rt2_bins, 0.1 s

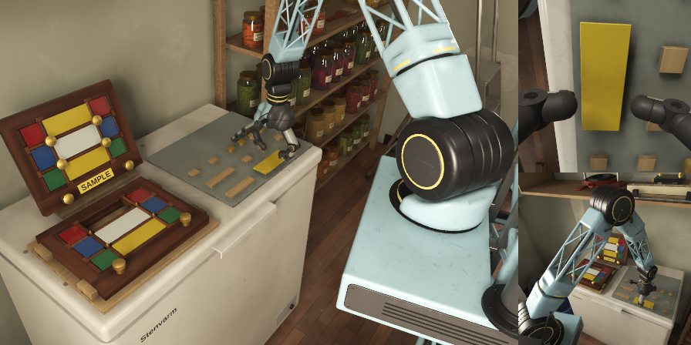R 503 -392 904, 2 0 -100, 96 -26 2, 47, tips 0 -36 158, 30 124 157, 0 34 160, -30 125 157. Base. Camera 141 690 1649, 28 -76 -58, -93 -37 4

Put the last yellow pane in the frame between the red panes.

0 127 128 122 128 128 128 176 128 128 128 128 128 128 128 128 128 128 128 128 128 128 128
